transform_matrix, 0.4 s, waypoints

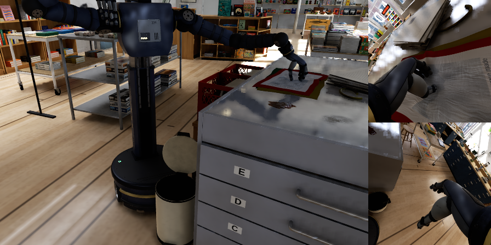R 360 -231 1221, 0 0 -100, 100 0 0, 96, tips 15 -12 123, 21 106 124, 4 106 125, -13 107 122, -28 104 102. L 526 673 935, 1 1 -100, -46 -89 -1, 31, tips 15 -25 124, 21 -71 125, 4 -71 125, -12 -73 122, -28 -74 109. Camera 1581 -427 1310, -83 36 -42, 39 92 1
right matrix: 0.001 1.000 0.000 0.360 1.000 -0.001 0.001 -0.231 0.001 0.000 -1.000 1.221; gripper: 0.096; thumb: 0.015 -0.012 0.123; index: 0.021 0.106 0.124; middle: 0.004 0.106 0.125; ring: -0.013 0.107 0.122; little: -0.028 0.104 0.102
left matrix: 0.886 -0.463 0.009 0.526 -0.463 -0.886 0.008 0.673 0.005 -0.011 -1.000 0.935; gripper: 0.031; thumb: 0.015 -0.025 0.124; index: 0.021 -0.071 0.125; middle: 0.004 -0.071 0.125; ring: -0.012 -0.073 0.122; little: -0.028 -0.074 0.109

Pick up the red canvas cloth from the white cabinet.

right matrix: 0.000 1.000 0.000 0.361 1.000 0.000 0.000 -0.230 0.000 0.000 -1.000 1.221
left matrix: 0.886 -0.463 0.006 0.526 -0.463 -0.886 0.003 0.673 0.004 -0.006 -1.000 0.933; gripper: 0.039; thumb: 0.015 -0.020 0.125; index: 0.021 -0.074 0.126; middle: 0.004 -0.073 0.127; little: -0.027 -0.075 0.109
